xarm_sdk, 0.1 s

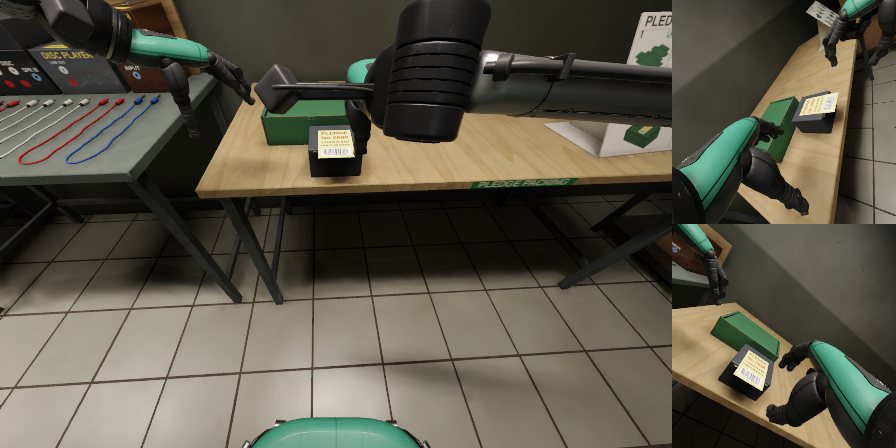R 580 -32 164, 47 3 -88, 88 5 47, 59, tips 15 9 124, 24 80 125, 6 85 125, -10 40 66, -21 39 59. L 645 204 160, 15 -18 -97, -68 70 -23, 96, tips 15 12 123, 21 -104 125, 4 -106 125, -13 -106 122, -28 -102 104. Base. Head 0 30. Camera 236 0 335, 65 0 -76, 0 -100 0
right.set_servo_cartesian([579.7, -32.4, 163.8, 151.8, -0.3, 93.4])
right.set_gripper_position(520)
right.move_thumb(14.6, 8.8, 124.3)
right.move_index(23.8, 80.4, 125.5)
right.move_middle(6.4, 84.8, 125.4)
right.move_ring(-9.9, 40.0, 66.2)
right.move_little(-21.5, 39.4, 59.3)
left.set_servo_cartesian([644.7, 203.7, 159.5, -166.8, -1.0, -136.0])
left.set_gripper_position(850)
left.move_thumb(15.3, 12.5, 122.9)
left.move_index(20.8, -104.3, 124.7)
left.move_middle(4.1, -106.3, 125.3)
left.move_ring(-12.6, -106.4, 121.5)
left.move_little(-27.7, -101.6, 103.7)
base.move(0.0, 0.0, 0.0)
head.move(0.0, 29.7)

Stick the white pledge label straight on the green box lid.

right.set_servo_cartesian([579.5, -21.4, 158.2, 148.0, -0.1, 93.4])
right.set_gripper_position(343)
right.move_thumb(14.7, 19.9, 124.3)
right.move_index(23.8, 72.0, 125.4)
right.move_middle(6.3, 72.8, 125.4)
right.move_ring(-9.9, 39.9, 66.7)
right.move_little(-21.3, 39.4, 59.1)
left.set_servo_cartesian([644.8, 203.7, 159.4, -166.8, -1.0, -136.0])
left.set_gripper_position(845)
left.move_thumb(16.1, 12.8, 122.8)
left.move_index(20.7, -105.4, 124.2)
left.move_middle(4.1, -106.5, 125.7)
left.move_ring(-12.6, -106.6, 121.5)
left.move_little(-28.4, -104.5, 101.9)
